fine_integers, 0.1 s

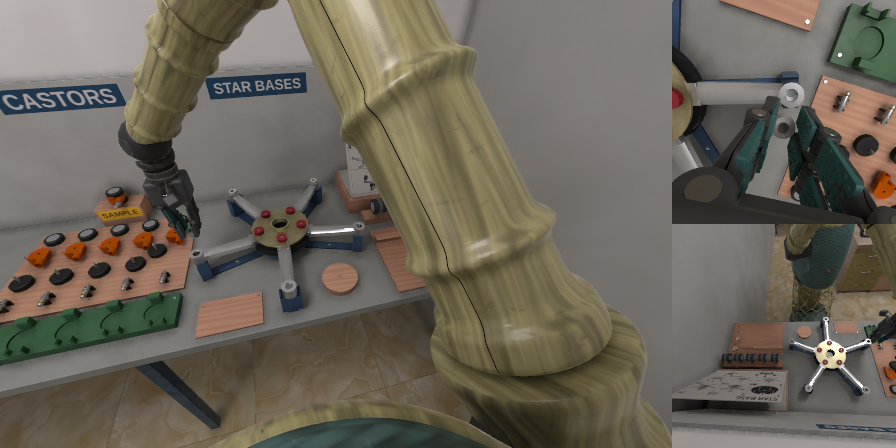R 741 99 166, 0 0 -100, 18 98 0, 21. Base. Head -24 42. Camera 127 -34 625, 68 -30 -66, -40 -91 0
74132,9941,16557,-2779,-31282,29,2082,0,0,0,-4169,7251

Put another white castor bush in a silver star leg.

73011,10469,14548,-2771,-31275,43,1137,-2,0,-4,-4147,7251
